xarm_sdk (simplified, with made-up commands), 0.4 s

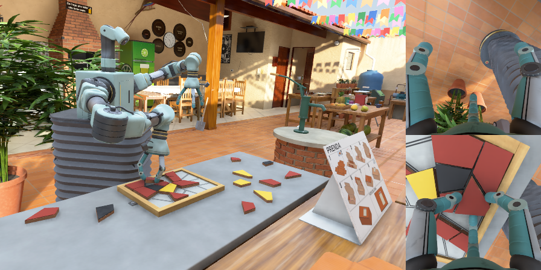R 321 -322 38, -8 -25 -96, -66 74 -14, 47, tips 0 -31 147, 27 16 147, -28 16 147. L 391 280 253, 0 -1 -100, 26 -97 1, 142, tips 0 82 147, 71 -41 147, -71 -41 147. Base. Camera 556 -1317 454, -5 97 -23, 100 7 6
right.set_servo_cartesian([320.8, -322.1, 38.1, -171.8, -13.0, -140.3])
right.set_gripper_position(282)
right.move_thumb(0.0, -31.5, 146.7)
right.move_index(26.8, 16.0, 147.1)
right.move_middle(-27.9, 15.6, 147.1)
left.set_servo_cartesian([390.6, 280.2, 252.9, 179.7, 0.1, 15.1])
left.set_gripper_position(850)
left.move_thumb(0.0, 82.0, 146.6)
left.move_index(71.1, -41.0, 146.5)
left.move_middle(-71.1, -41.0, 146.5)
base.move(0.0, 0.0, 0.0)

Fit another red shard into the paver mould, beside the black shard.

right.set_servo_cartesian([320.6, -322.9, 37.5, -171.8, -13.0, -140.3])
right.set_gripper_position(325)
right.move_thumb(0.0, -34.5, 146.7)
right.move_index(29.8, 18.0, 147.1)
right.move_middle(-30.9, 17.6, 147.1)
left.set_servo_cartesian([390.5, 280.1, 253.0, 179.7, 0.0, 15.1])
base.move(-0.1, -0.1, 0.0)
